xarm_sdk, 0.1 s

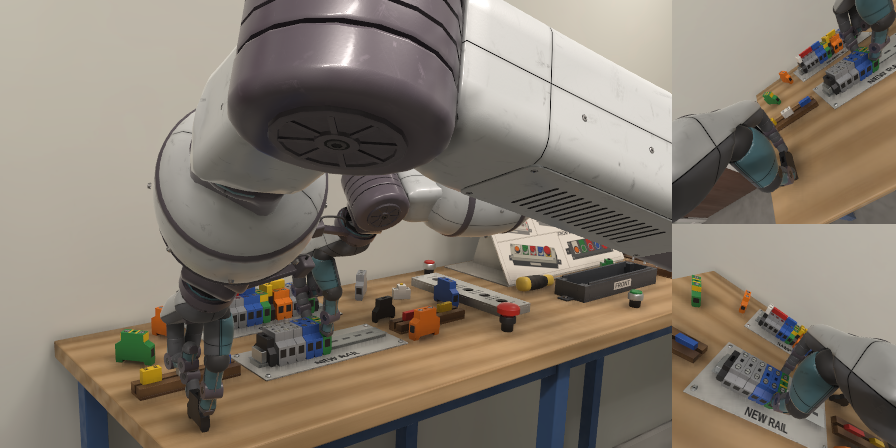R 770 338 56, 4 -2 -100, 99 11 4, 21, tips 22 27 153, 24 80 155, 9 56 79. L 608 585 45, 3 1 -100, -99 -13 -3, 14, tips 21 -32 153, 23 -78 155, 8 -54 85. Camera -262 860 451, 86 -46 -20, -47 -88 2
right.set_servo_cartesian([769.7, 337.8, 56.3, 178.0, 1.4, 96.3])
right.set_gripper_position(150)
right.move_thumb(21.6, 26.6, 153.3)
right.move_index(23.5, 79.8, 154.8)
right.move_middle(8.9, 56.1, 78.5)
left.set_servo_cartesian([608.0, 584.8, 44.7, -178.1, 0.1, -82.7])
left.set_gripper_position(100)
left.move_thumb(21.4, -31.6, 153.0)
left.move_index(23.4, -78.1, 154.6)
left.move_middle(8.4, -53.8, 84.9)

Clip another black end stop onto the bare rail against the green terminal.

right.set_servo_cartesian([769.7, 337.7, 55.4, 178.1, 1.4, 96.4])
right.set_gripper_position(155)
right.move_thumb(21.7, 25.9, 153.3)
right.move_index(23.6, 80.4, 154.8)
left.set_servo_cartesian([607.9, 584.8, 44.3, -178.1, 0.1, -82.7])
left.set_gripper_position(1)
left.move_thumb(23.4, -49.4, 148.9)
left.move_index(25.7, -61.3, 149.6)
left.move_middle(8.4, -53.8, 80.9)
